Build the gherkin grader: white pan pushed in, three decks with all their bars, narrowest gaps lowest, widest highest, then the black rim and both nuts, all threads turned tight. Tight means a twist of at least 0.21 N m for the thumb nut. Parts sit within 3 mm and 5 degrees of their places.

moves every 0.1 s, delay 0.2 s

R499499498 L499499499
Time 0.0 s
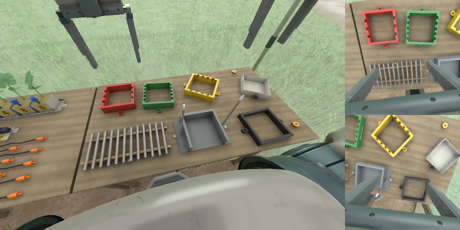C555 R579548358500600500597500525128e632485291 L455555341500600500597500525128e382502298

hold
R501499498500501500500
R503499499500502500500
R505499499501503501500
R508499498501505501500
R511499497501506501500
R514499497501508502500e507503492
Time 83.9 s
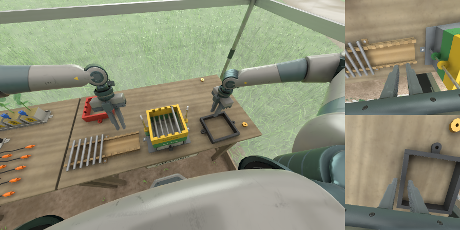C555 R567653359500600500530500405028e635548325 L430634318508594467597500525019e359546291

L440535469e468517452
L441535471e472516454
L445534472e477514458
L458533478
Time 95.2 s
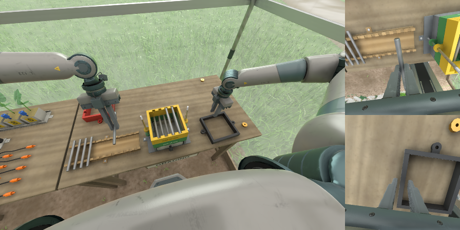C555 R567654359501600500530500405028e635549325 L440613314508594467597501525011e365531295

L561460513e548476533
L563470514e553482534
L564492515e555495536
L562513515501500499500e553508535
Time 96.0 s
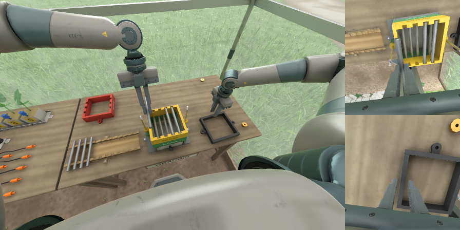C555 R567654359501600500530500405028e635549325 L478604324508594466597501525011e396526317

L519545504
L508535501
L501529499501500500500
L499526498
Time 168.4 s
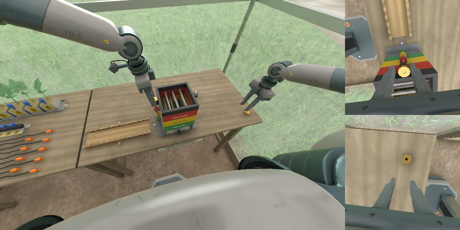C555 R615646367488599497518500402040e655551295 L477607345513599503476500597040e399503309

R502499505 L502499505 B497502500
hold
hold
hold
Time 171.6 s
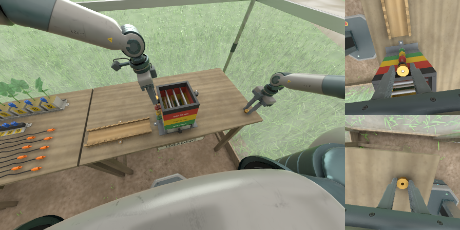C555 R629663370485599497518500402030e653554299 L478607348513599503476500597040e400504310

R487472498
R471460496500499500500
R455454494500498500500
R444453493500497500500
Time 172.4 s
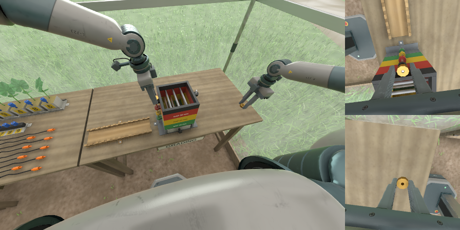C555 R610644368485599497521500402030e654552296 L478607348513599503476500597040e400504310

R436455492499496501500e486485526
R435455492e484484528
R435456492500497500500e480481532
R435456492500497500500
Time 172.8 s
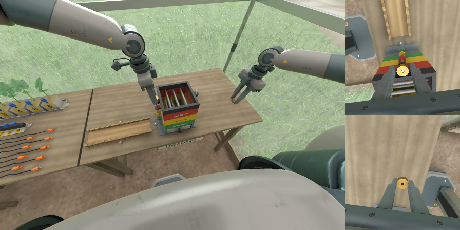C555 R590630366485599496525500403030e652547301 L478607348513599503476500597040e400504310

R436455493500496500500
R436455492
R436456492500497501500
R435456492500497501500
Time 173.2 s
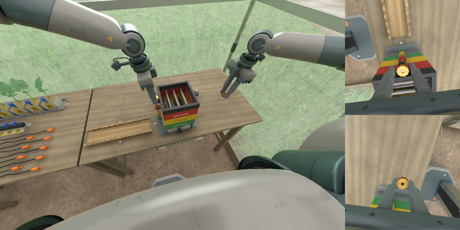C555 R569615365486599496528500404030e645541312 L478607348513599503476500597040e401504310

R434458492500496501500e461470537
R433461492500496500500
R437473493500497500500
R443488493500497500500
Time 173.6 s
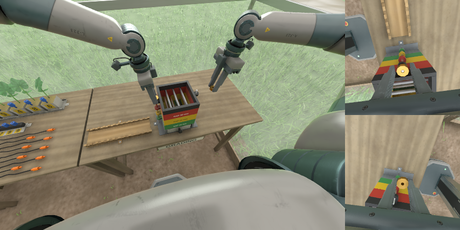C555 R546601362485599495532500405030e631530326 L478607348513599503476500597040e401504310

R459502495
R476509496
R490509498
hold
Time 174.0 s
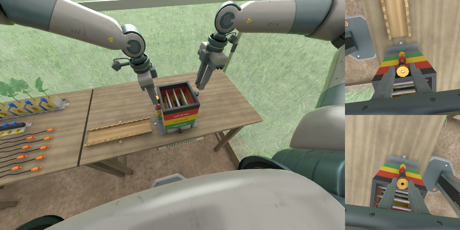C555 R532599361486599495534500406030e621526334 L479607348513599503476500597040e401504310

hold
hold
hold
R500502498
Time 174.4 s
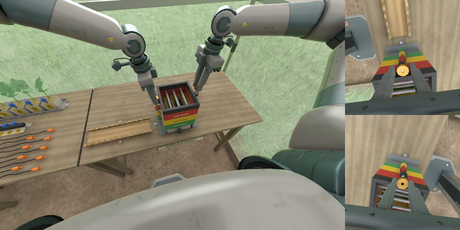C555 R531601361485599495534500406030e620527335 L479607348513599503476500597040e401504310

R500504498500499501500
R500508498
R500509499500500500500e498502502
R500510499500502500500
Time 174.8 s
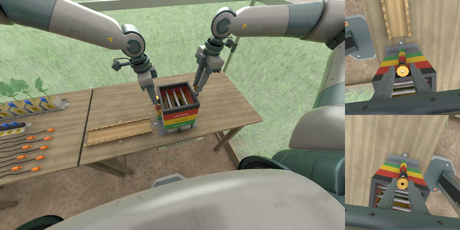C555 R531602361485599495535500406030e621528335 L479607348513599503476500597040e401504310

R499510499500505500500
R499508498500510500500
R499505498500514500500
R499502499500515500500
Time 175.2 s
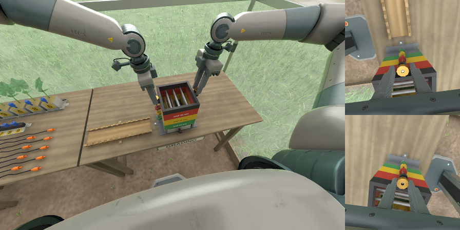C555 R531606361485599495531500405030e621529335 L479607348513599503476500597040e401504310

R499502499500513500500
R499502499500509500500
hold
hold
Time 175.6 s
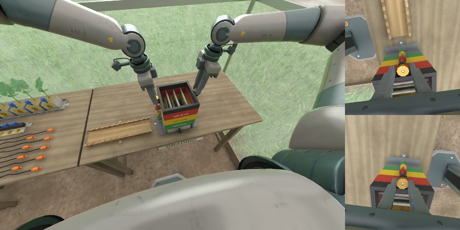C555 R531606361484599497516500401030e621529335 L478607348513599504476500597040e401504310

hold
hold
R499502498500500500510 L499499499500500500495
R499502498500500500505
hold
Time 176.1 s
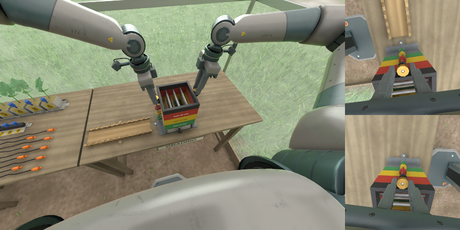C555 R531606361484599498515500401030e621529335 L478607348513599504476500597040e401504310

hold
R502498498500499500500 L498499498
R512500498500494499500 L489500499
R522502500501490498500 L481501499
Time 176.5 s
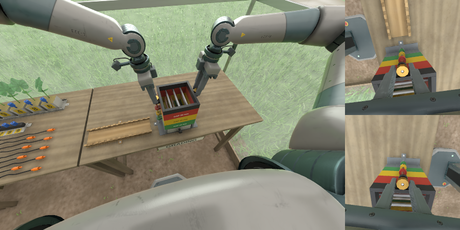C555 R531607361484599497515500401035e621529335 L478607348513599503476500597035e401504310

R519502506501490498500 L483501494
R508501510 L492501489
R489500506e485496511 L511500491
R475499498e477492516 L524500499
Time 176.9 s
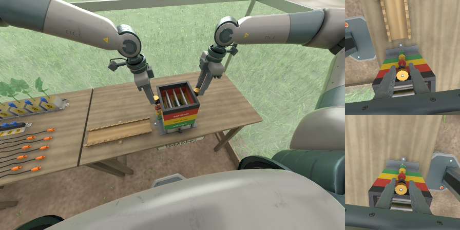C555 R536608362486599497523500403035e624531333 L474608347513599503476500597035e397504308

R476499490 L523499508
R487499487 L513500511
R507499491 L492500506
R522499498 L475499499500500499500
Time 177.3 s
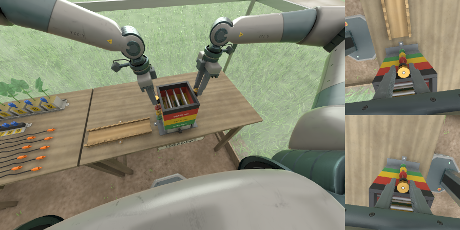C555 R532608362487599496526499403036e620529336 L479608347513599504475499597035e402504310

R521499506 L475499490
R510499510 L486498487
R490499507 L508499491e508495501
R476499500 L524499499
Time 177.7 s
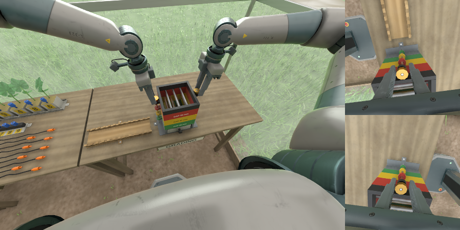C555 R536608362486599497525500403035e624530333 L475608347514599503475500597035e397505308

R477499491e482493512 L522500508
R488499487 L512500511
R507498492 L491499506
R522499498 L475499498
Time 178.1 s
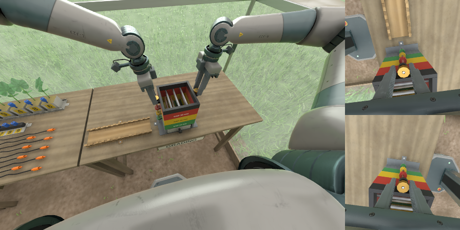C555 R531608361487599496525499403035e619529336 L480608348513599504475500597035e403504311

R521499506 L475499490
R511499510 L487498487
R491499507 L508498491
R476499500 L523499499
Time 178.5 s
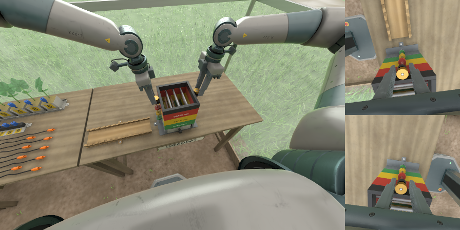C555 R536608362486599497525500403035e624530333 L475608347514599503475500597035e397504308

R477499490 L522500508
R487499487e492496505 L512500511
R507499492e507499494 L492499506
R522499498 L475499498e481502492
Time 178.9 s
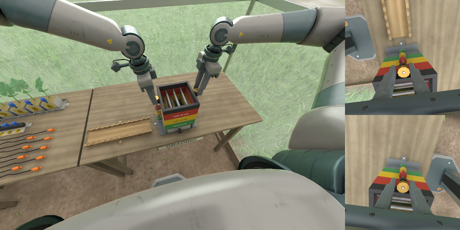C555 R531608361487599496525499403035e619529336 L480608348513599504475500597035e402505311

R521499507 L475499491
R511499510 L486498487
R491499507 L508499491
R476499500 L524499498
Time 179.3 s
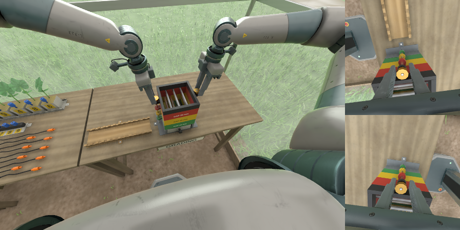C555 R536608362486599497525500403035e624530333 L475608347514599503475500597035e397504308

R477499490 L522500508
R487499487 L512499511
R507498491 L491499506
R522499498 L475499499
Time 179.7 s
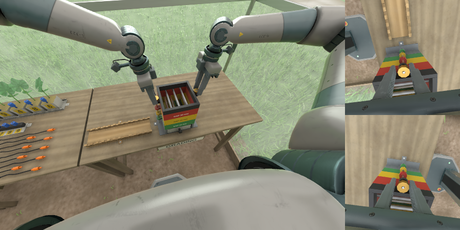C555 R532608362487599496525499403036e620529336 L479608347513599504475499597036e401504310

R522499506e514503490 L476499490e480499490
R511499511 L486499487
R491499506 L508499491
R476499499 L524499499
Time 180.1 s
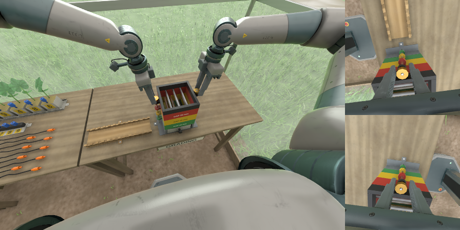C555 R536608362486599497525500403035e624530333 L475608347514599503475500597035e397504308

R477499490 L522499509
R487499487 L512499511
R507499492 L491499506
R522499498 L475499498
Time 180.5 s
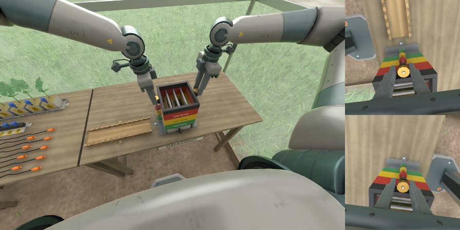C555 R531608361487599496525499403035e619529336 L480608348513599504475500597035e402504311

R522498507 L475499490e480499490
R511499510 L486499487
R491499507e487496509 L508499491
R476499499e476493516 L524499498
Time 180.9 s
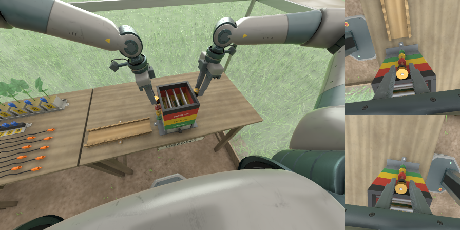C555 R536608362486599497525500403035e624531333 L475608347514599503475500597035e397504308

R477499490e482493512 L522499508
R487499487 L512499511
R507498492 L491499506
R523499498 L475499498
